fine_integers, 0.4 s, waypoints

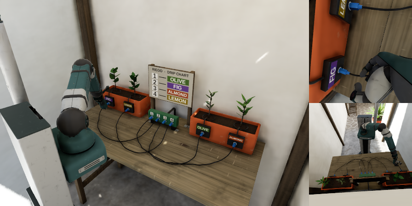R 516 594 107, 38 87 -30, 10 -37 -93, 9, tips 18 30 107, 18 64 108, 6 43 75. Base. Camera -191 -731 847, 61 64 -46, 72 -70 -1
51582,59357,10706,-18968,1699,-4457,851,1773,3008,10654,1781,6396,10776,618,4323,7455,0,0,0

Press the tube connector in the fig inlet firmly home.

54497,60853,6867,-18970,1867,-4573,882,1777,2987,10665,1773,6429,10782,616,4325,7467,4,0,1
